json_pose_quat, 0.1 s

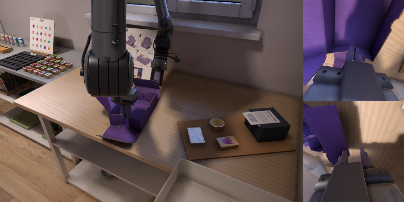R -32 -221 68, 14 44 -89, -27 -84 -46, 39. L 99 32 61, 0 0 -100, -96 28 0, 7. Base. Camera -44 768 619, 4 -83 -55, -100 -3 -3
{"right": {"position": [-0.032, -0.221, 0.068], "rotation": [0.234, -0.960, 0.151, -0.036], "gripper": 0.039}, "left": {"position": [0.099, 0.032, 0.061], "rotation": [0.001, -0.602, 0.799, -0.001], "gripper": 0.007}, "base": [0.000, 0.000, 0.000]}

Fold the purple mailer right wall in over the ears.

{"right": {"position": [-0.024, -0.199, 0.072], "rotation": [0.305, -0.940, 0.148, -0.049], "gripper": 0.040}, "left": {"position": [0.099, 0.034, 0.058], "rotation": [0.003, -0.602, 0.799, 0.001], "gripper": 0.009}}
